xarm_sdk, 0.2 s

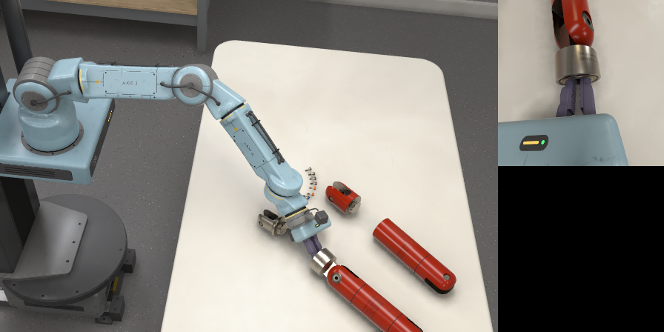R 798 -312 34, 52 -69 -50, -66 -70 28, 7. Base. Camera 627 -1206 1317, -1 67 -74, 99 8 6
arm.set_servo_cartesian([797.8, -312.5, 33.7, 150.8, -54.7, -18.7])
arm.set_gripper_position(88)
base.move(0.0, 0.0, 0.0)

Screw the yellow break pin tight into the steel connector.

arm.set_servo_cartesian([798.0, -313.5, 31.9, 168.9, -58.0, -34.3])
arm.set_gripper_position(43)
